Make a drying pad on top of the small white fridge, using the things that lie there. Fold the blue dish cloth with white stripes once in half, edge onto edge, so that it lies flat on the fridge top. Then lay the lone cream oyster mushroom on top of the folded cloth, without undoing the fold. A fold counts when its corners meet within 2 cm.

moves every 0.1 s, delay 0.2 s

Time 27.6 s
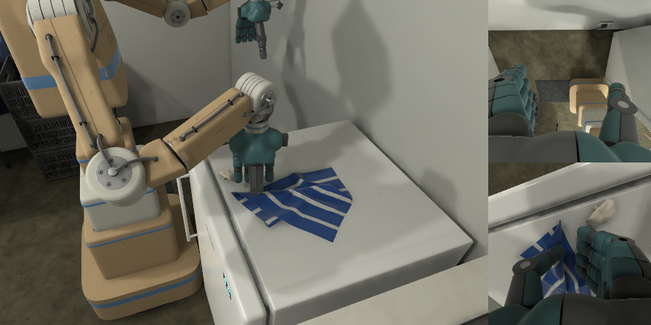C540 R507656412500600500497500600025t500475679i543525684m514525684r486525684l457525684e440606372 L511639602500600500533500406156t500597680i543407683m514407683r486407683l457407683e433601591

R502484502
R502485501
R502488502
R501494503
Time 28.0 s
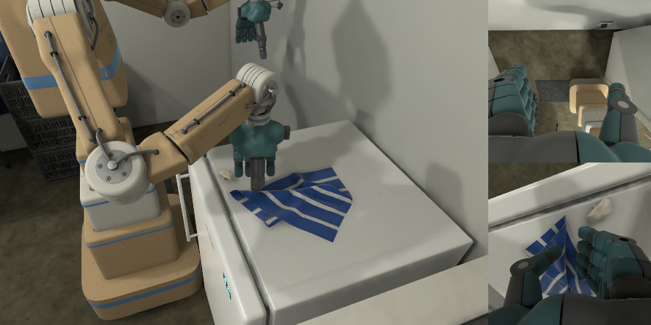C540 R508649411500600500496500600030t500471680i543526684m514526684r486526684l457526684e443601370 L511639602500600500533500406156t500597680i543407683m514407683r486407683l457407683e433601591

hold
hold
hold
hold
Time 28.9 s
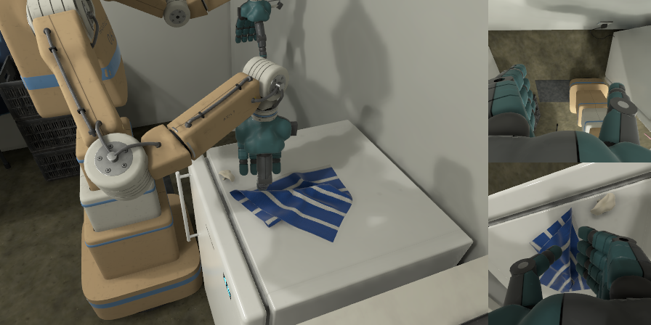C540 R513645407500600500494500600030t500471680i543526684m514526684r486526684l457526684e445596369 L511639602500600500533500406156t500597680i543407683m514407683r486407683l457407683e433601592

R536501475499495499500
R537501476499495499500
R536501476499495499500
R535502477499495499500
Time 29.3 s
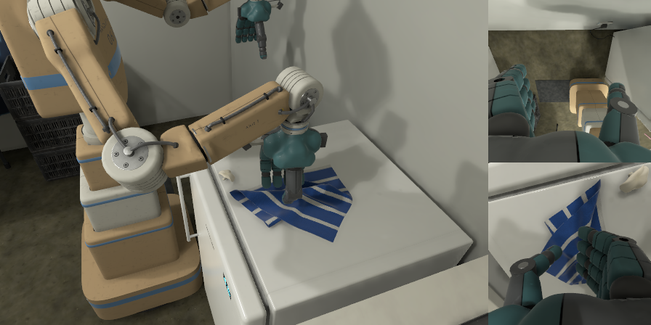C540 R528646396499600501487499599030t500471680i543526684m514526684r486526684l457526684e452595373 L511639602500600500533500406156t500597680i543407683m514407683r486407683l457407683e433601592

R533501478498495499500
R529501481498496499500
R524500485499497499500
R513501493
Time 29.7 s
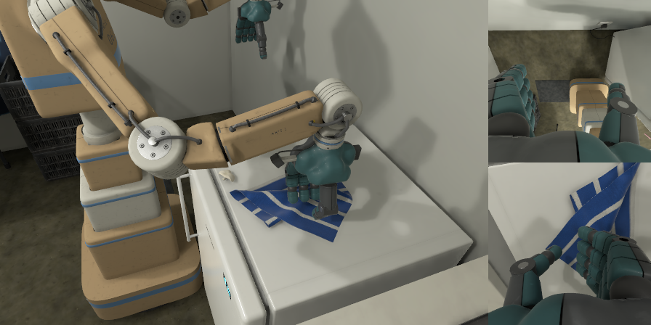C540 R543646384499600501480499598030t500471680i543526684m514526684r486526684l457526684e462594380 L511639602500600500533500406156t500597680i543407683m514407683r486407683l457407683e433601592

R504500499
R500500502
hold
hold
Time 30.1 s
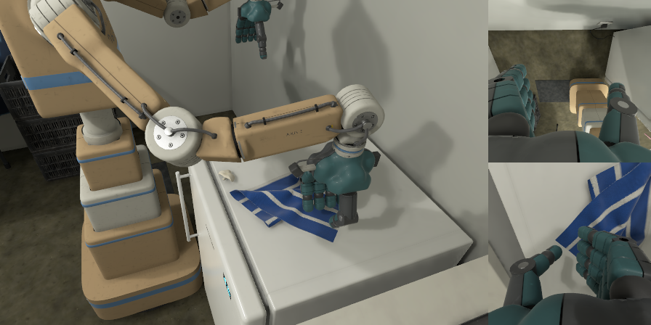C540 R550646379499600501477499597030t500471680i543526684m514526684r486526684l457526684e468592385 L511639602500600500533500406156t500597680i543407683m514407683r486407683l457407683e433601592

hold
R499500501
hold
hold
R500500502
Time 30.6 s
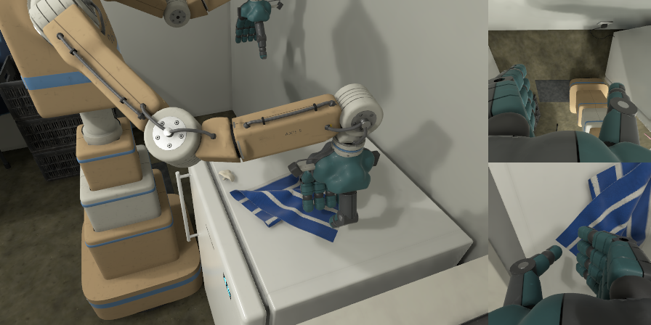C540 R550646379500600500477500597030t500471680i543526684m514526684r486526684l457526684e467592384 L511639602500600500533500406156t500597680i543407683m514407683r486407683l457407683e433601592

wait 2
R499507503
R499515504501500500500
R499520504
R499520503501499500500
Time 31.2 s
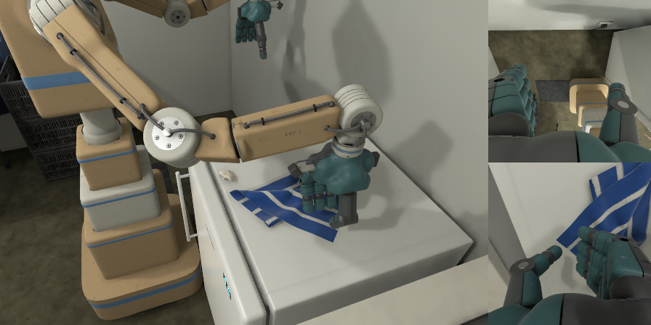C540 R549647379500600500477500597030t500471680i543526684m514526684r486526684l457526684e467592384 L511639602500600500533500406156t500597680i543407683m514407683r486407683l457407683e433601592

R499518503
R499515503
R499511503
R499507503
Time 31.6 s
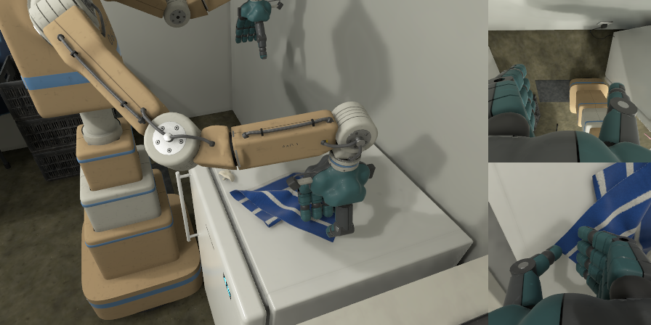C540 R549655379500600502476498597030t500471680i543526684m514526684r486526684l457526684e466595386 L511639602500600500533500406156t500597680i543407683m514407683r486407683l457407683e433601592

hold
hold
hold
R499502504501500501500t500502500i500497500m500497500r500497500l500497500
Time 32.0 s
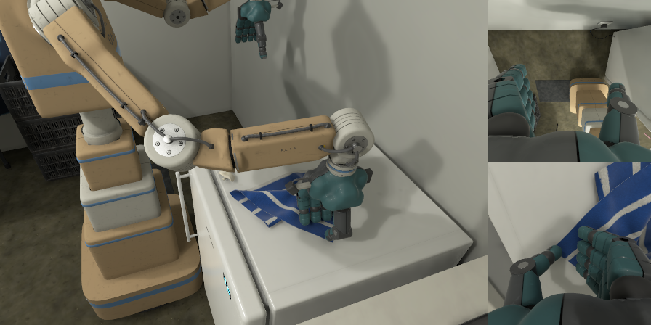C540 R549658379500600501476499597030t500471680i543526684m514526684r486526684l457526684e466597386 L511639602500600500533500406156t500597680i543407683m514407683r486407683l457407683e433601592

R499502505t500504499i500498500m500498500r500498500l500498500
R499502506t500502500i500498500m500498500r500498500l500498500
R498502506t500504500i500495500m500495500r500495500l500495500
R498502505502500500500
R499502505t500504501i500495500m500495500r500495500l500495500
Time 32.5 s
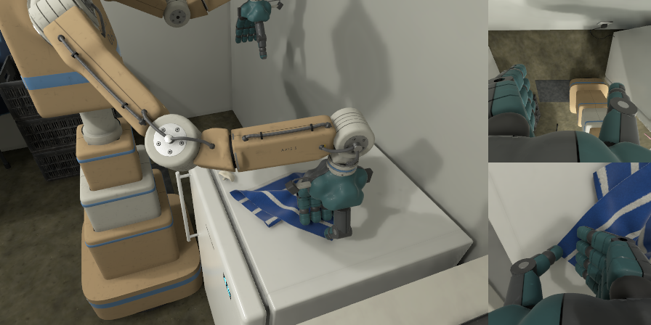C540 R549658380499600502476498597026t500473680i543524683m514524683r486524683l457524683e466597386 L511639602500600500533500406156t500597680i543407683m514407683r486407683l457407683e433601592

R499503506i500495500m500495500r500495500l500495500
R498503507501500501500t500504501i500495500m500495500r500495500l500495500
R498503506t500504500i500495500m500495500r500495500l500495500
R499503506502500501500t500505500i500495500m500495500r500495500l500495500
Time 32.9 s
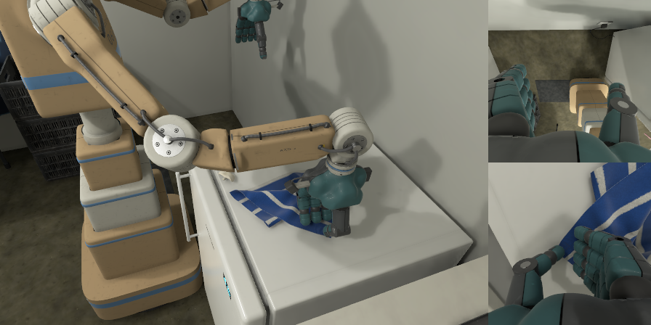C540 R549658381500600503476498597017t500476680i543519683m514519683r486519683l457519683e466597386 L511639602500600500533500406156t500597680i543407683m514407683r486407683l457407683e433601592

R499503506t500504500i500495500m500495500r500495500l500495500
R498503506t500504500i500495500m500495500r500495500l500495500
Rt500504501i500495500m500495500r500495500l500495500
Ri500495500m500495500r500495500l500495500
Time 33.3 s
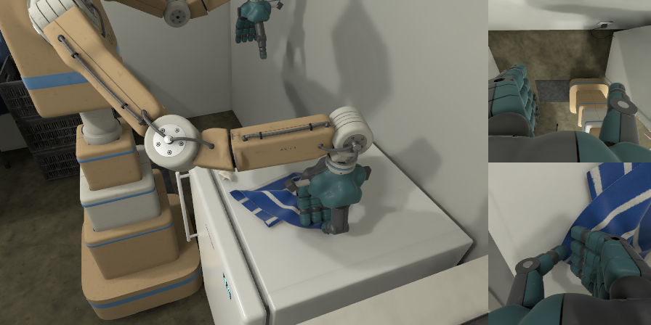C540 R549658382499600504476496597006t500481680i543513683m514513683r486513683l457513683e466597386 L511639602500600500533500406156t500597680i543407683m514407683r486407683l457407683e433601592

Rt500503501i500495500m500495500r500495500l500495500
Rt500504500i500495500m500495500r500495500l500495500
Rt500504500
Rt500504500
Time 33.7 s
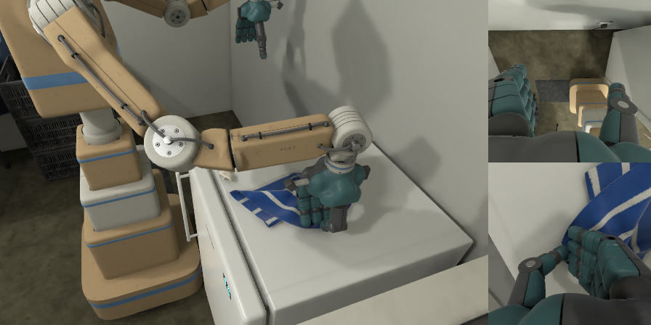C540 R548658383499600504476496597000t500485680i543507684m514507684r486507684l457507684e466597386 L511639602500600500533500406156t500597680i543407683m514407683r486407683l457407683e433601592

Rt500507497i500496498m500496498r500496498l500496498
Rt500516492i500492496m500492496r500492496l500492496
R500502504t500525487i500488494m500488494r500488494l500488494
R501492506501502501500
R502481509501504501500
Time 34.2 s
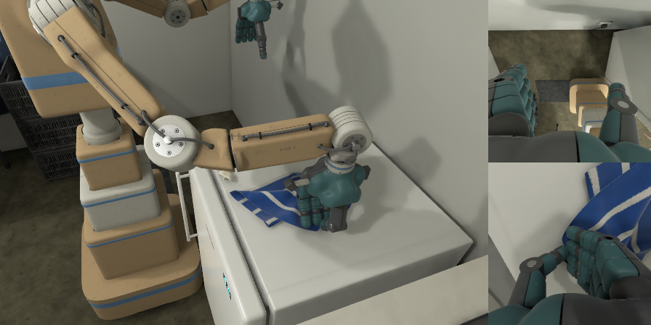C540 R548658383499600504476496597000t500487680i543504684m514504684r486504684l457504684e466597386 L511639602500600500533500406156t500597680i543407683m514407683r486407683l457407683e433601592

R505472513501506500500
R506472517500507500500
R504482513
hold
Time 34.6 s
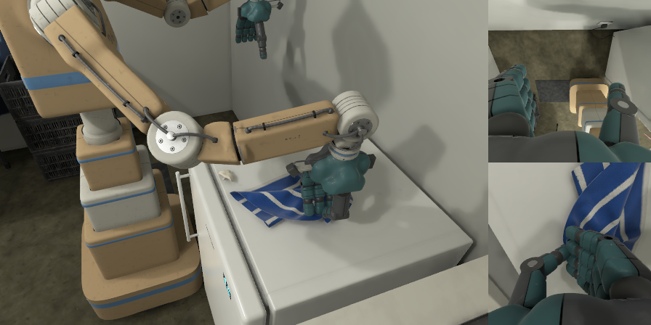C540 R550649386499600505483495598000t500489679i543503683m514503683r486503683l457503683e468595387 L511639602500600500533500406156t500597680i543407683m514407683r486407683l457407683e433601592

R500501502501500500500
hold
hold
hold
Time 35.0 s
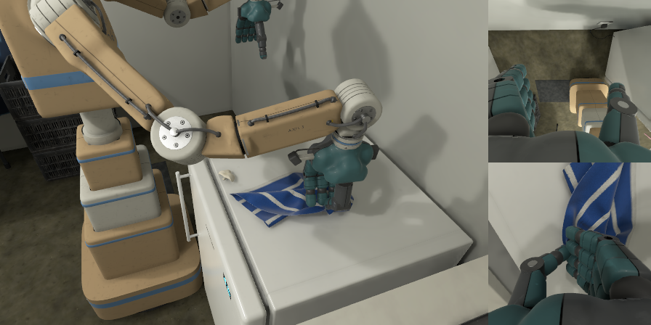C540 R551646388499600505486495599000t500489679i543503683m514503683r486503683l457503683e469594388 L511639602500600500533500406156t500597680i543407683m514407683r486407683l457407683e433601592

hold
R502493509500503500500
R506486516500507501500
R508484524501510501500
R508487529501512500500
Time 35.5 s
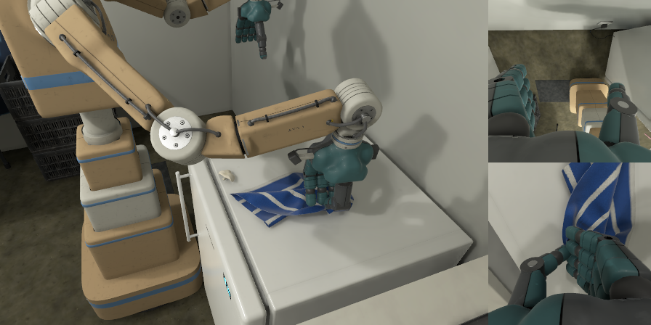C540 R551645389500600506488494599000t500489679i543503683m514503683r486503683l457503683e469593388 L511639602500600500533500406156t500597680i543407683m514407683r486407683l457407683e433601592

R508491531501514500500
R508497534501515500500
R506505536501515500500
R504511536501514500500
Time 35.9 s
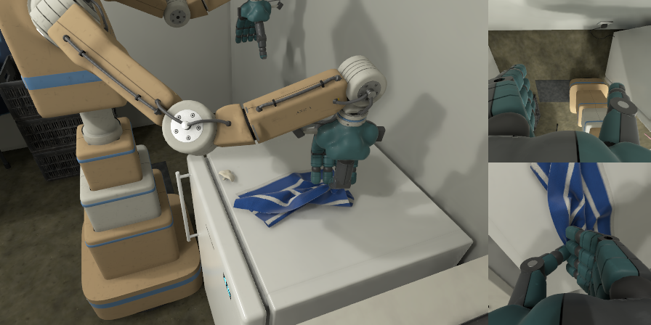C540 R555639400501600507506493600000t500489679i543503683m514503683r486503683l457503683e474593394 L511639602500600500533500406156t500597680i543407683m514407683r486407683l457407683e433601592

R502517534502514500500
R501521531502513500500
R500523527501511500500
R499524524501509500500
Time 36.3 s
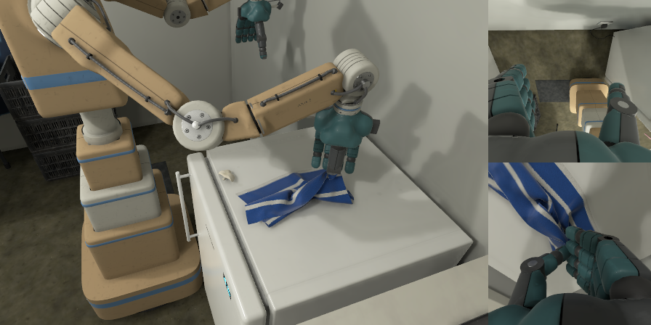C540 R557643415503600508529491595000t500489679i543503683m514503683r486503683l457503683e476598402 L511639602500600500533500406156t500597680i543407683m514407683r486407683l457407683e433601592

R499524519501507500500
R499521513500505500500
R500513508
hold
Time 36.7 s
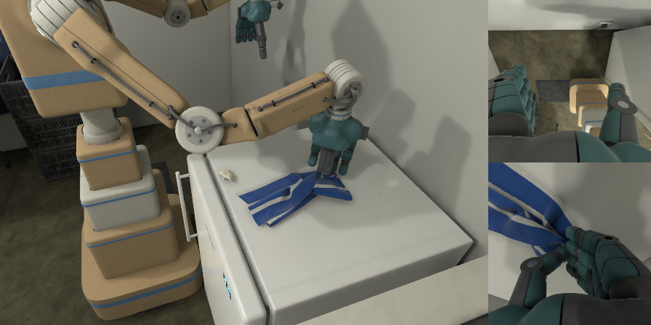C540 R557653425504599509543490590000t500489679i543503683m514503683r486503683l457503683e475605408 L511639602500600500533500406156t500597680i543407683m514407683r486407683l457407683e433601592

R499501503
hold
hold
hold
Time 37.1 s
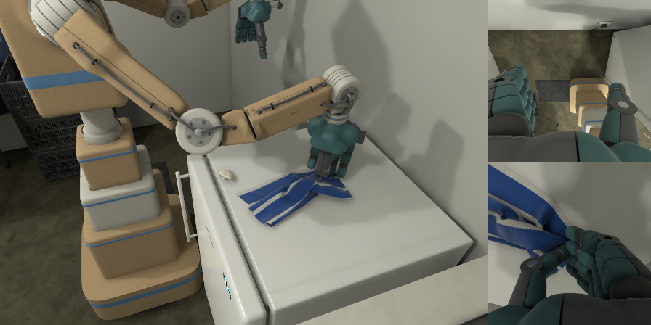C540 R557656426505599509545490589000t500489679i543503683m514503683r486503683l457503683e474606409 L511639602500600500533500406156t500597680i543407683m514407683r486407683l457407683e433601592

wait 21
Rt500519490i500492496m500492496r500492496l500492496
Rt500505496i500504499m500504499r500504499l500504499
Rt500485501i500522501m500519501r500519501l500522501
Rt500477502i500528501m500524501r500524501l500528501
Rt500476502m500518500r500518500
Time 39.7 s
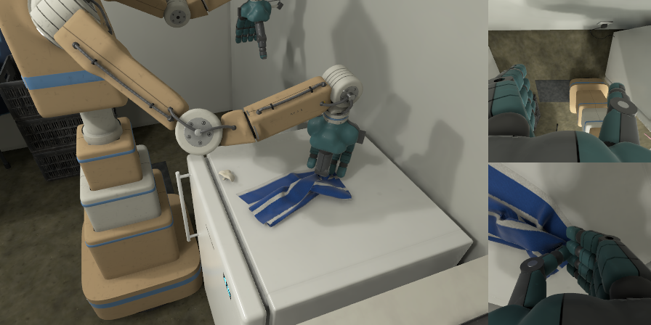C540 R557656426505599509544490589000t500489678i543506683m514506683r486506683l457506683e474606409 L511639602500600500533500406156t500597680i543407683m514407683r486407683l457407683e433601592

Rt500482501i500514500m500514500r500514500l500514500
hold
hold
hold
